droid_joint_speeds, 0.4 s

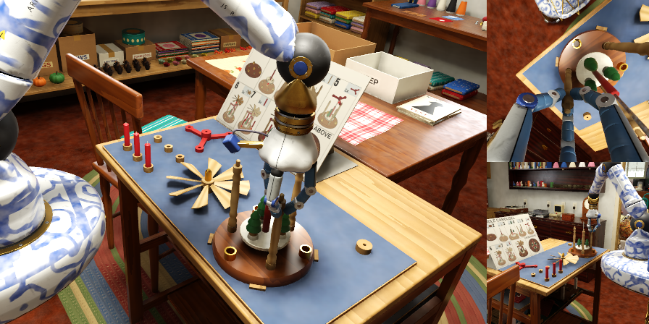R joints -5 30 -41 102 23 56 -75, 467 -201 171, -1 -1 -100, 86 50 -1, 9, tips 0 -13 146, 11 6 146, -11 6 146. Torso joints 518. Base. Camera 82 -640 606, 48 70 -52, 85 -52 9

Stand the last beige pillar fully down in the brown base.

[0.00, 0.00, 0.00, 0.00, 0.00, 0.00, 0.00, 0.86, 0.000, -0.064, 0.028, 0.079, 0.041, 0.046, -0.071, 0.047, 0.044, 0.000, 0.000, 0.000, 0.000]
